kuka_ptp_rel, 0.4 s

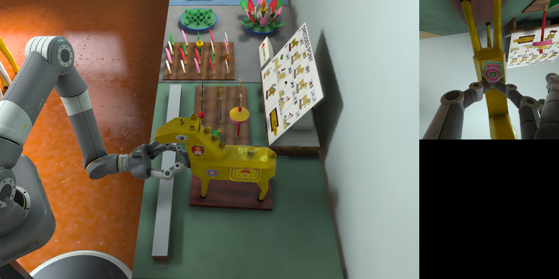R joints -47 71 -13 125 -144 102 88, 576 31 197, 88 -47 2, 46 87 19, 11, tips 0 -11 175, 30 117 163, 0 23 178, -30 117 163. Torso joints 824. Base. Camera 279 -698 1266, 31 55 -78, 87 -50 -1

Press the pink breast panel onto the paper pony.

PTP_REL {A1 -0.15, A2 0.28, A3 0.21, A4 -0.10, A5 0.21, A6 0.19, A7 0.01}
GRIP(0.0)
SET_index({index_x 0.0, index_y -4.6, index_z 3.7})
SET_ring({ring_x 0.0, ring_y -4.6, ring_z 3.7})
